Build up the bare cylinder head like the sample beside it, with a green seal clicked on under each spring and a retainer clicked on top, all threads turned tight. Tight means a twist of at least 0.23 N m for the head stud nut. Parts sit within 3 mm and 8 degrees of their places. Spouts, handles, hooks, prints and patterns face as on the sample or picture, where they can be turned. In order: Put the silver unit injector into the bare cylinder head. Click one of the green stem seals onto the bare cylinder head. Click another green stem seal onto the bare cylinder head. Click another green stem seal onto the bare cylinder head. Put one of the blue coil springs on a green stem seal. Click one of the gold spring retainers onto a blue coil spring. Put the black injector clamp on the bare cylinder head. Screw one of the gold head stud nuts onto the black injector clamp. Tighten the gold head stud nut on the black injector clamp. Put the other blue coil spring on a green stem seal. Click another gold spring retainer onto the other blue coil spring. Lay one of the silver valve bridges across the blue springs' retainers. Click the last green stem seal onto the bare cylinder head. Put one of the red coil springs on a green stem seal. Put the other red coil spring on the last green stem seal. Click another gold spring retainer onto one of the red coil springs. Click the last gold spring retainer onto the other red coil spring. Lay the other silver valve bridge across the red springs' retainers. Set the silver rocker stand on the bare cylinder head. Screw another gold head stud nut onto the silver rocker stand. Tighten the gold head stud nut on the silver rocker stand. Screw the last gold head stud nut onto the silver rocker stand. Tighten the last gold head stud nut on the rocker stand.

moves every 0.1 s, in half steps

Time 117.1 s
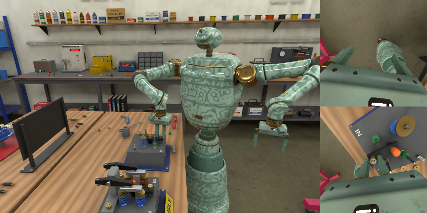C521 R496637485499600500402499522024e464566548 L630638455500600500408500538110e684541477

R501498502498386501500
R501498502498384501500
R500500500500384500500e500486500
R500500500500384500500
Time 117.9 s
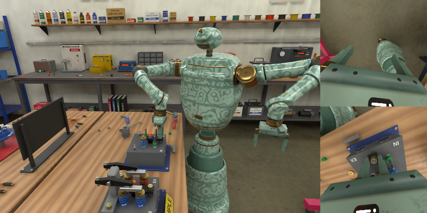C521 R496637485499600500487500401024e465559546 L630638455500600500408500538110e684541477

R500498500498388501500
R500498500500402500500
R501498502500424500500
R501500502500456500500
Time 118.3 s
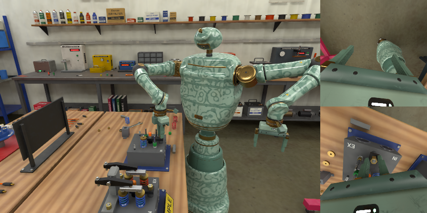C521 R496637485499600500544500410024e466556545 L630638455500600500408500538110e684541477

hold
hold
R500498500500502500486
hold
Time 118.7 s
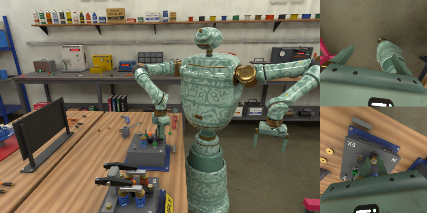C521 R496637484500600500550500414017e466556545 L630638455500600500408500538110e684541477

hold
hold
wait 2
R499500503500546500500
R499500503500592500500
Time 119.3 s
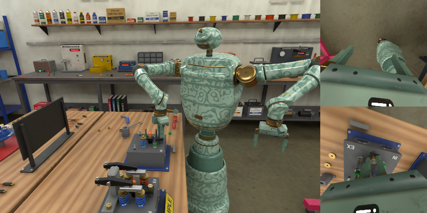C521 R496637484499600500531500405016e466556545 L630638455500600500408500538110e684541477

R499500503500612500500
R499500503502616499500
R499500503502618499500
R499500503502616499500
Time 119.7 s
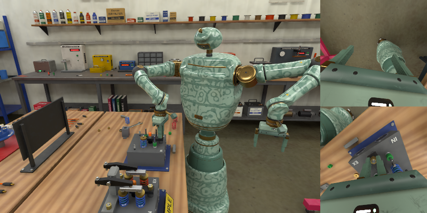C521 R496637484499600500451499413016e465559546 L630638455500600500408500538110e684541477

R499500503502616499500
R499500503500616500500e494526509
R498500504500616500500
R498500504499616498500
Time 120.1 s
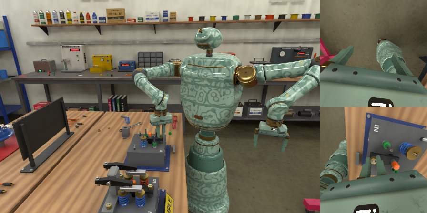C521 R496637484499600500403499477016e464564547 L630638455500600500408500538110e684541477

R498500504499616498500
R498500504502616499500
R498500504502614499500
R498500504502616499500
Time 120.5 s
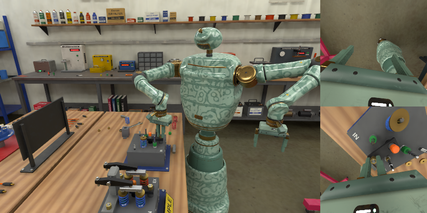C521 R497637484499600500417499556016e464568548 L630638455500600500408500538110e684541477

R498500504502616499500
R498500504502616499500
R498500504500616500500
R498500504500616500500
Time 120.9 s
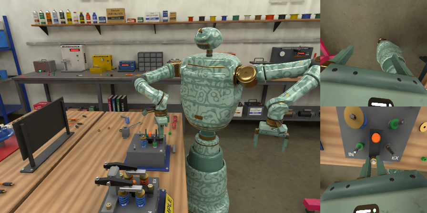C521 R497637484499600500486500599016e464573549 L630638455500600500408500538110e684541477

R498500504499616498500
R497500502499616498500
R497500502501616497500
R497500502502616499500
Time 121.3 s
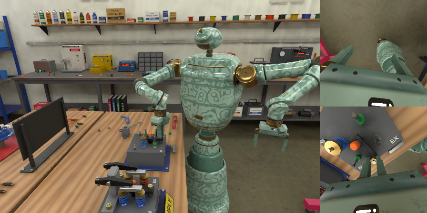C521 R497637484499600500564501577016e464579550 L630638455500600500408500538110e684541477

R495500503502614499500
R495500503500612500500
R495500503500598500500
R495500503500576500510
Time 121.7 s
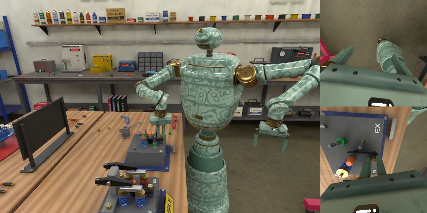C521 R497637484499600500599501513016e466584550 L630638455500600500408500538110e684541477

R495500503500544500508
hold
hold
hold
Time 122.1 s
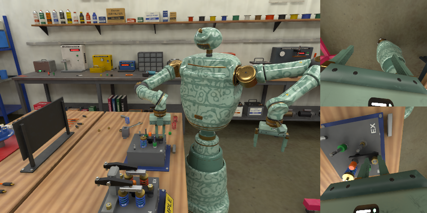C521 R496637485499600500600501501024e466586551 L630638455500600500408500538110e684541477

hold
hold
R500498500500456500500
R500498500500412500500
R500498500500392500500e493478497
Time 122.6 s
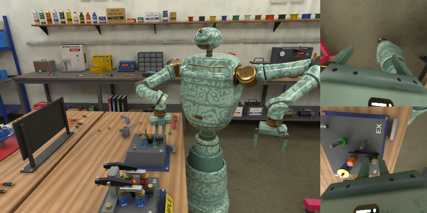C521 R496637485499600500595501530024e465583551 L630638455500600500408500538110e684541477

R503500501500390500500
R502498499500390500500
R500498500500390500500
R501498502498392501500
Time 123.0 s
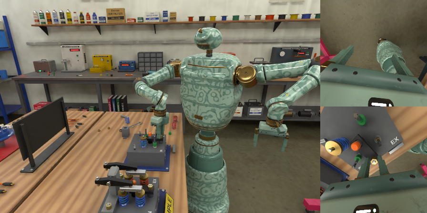C521 R496637484499600500554500584024e464578550 L630638455500600500408500538110e684541477

R501498502498390501500
R501498502500390500500
R502500499500390500500
R502500499500392500500
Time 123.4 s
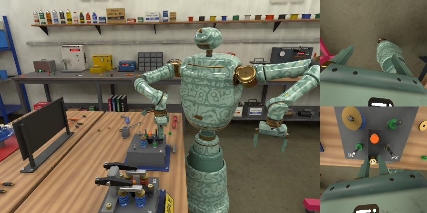C521 R496638485499600500469500595024e464573549 L630638455500600500408500538110e684541477

R500498500498390501500
R501498502498390501500
R501498502500390500500
R501500502501390502500
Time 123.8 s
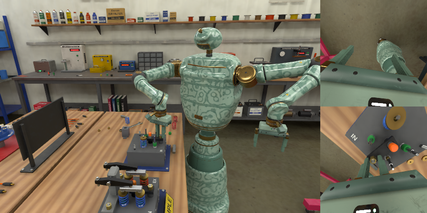C521 R496637485499600500411499545024e464568548 L630638455500600500408500538110e684541477

R500500500500390500500
R500498500500390500500
R500498500498392501500
R500498500498390501500
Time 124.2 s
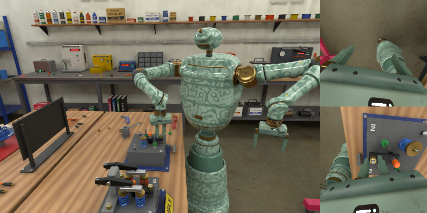C521 R496637484499600500405499468024e464563547 L630638455500600500408500538110e684541477

R501500502500394500500
R503498501500408500500
R501500502500428500500
R500498500500460500500
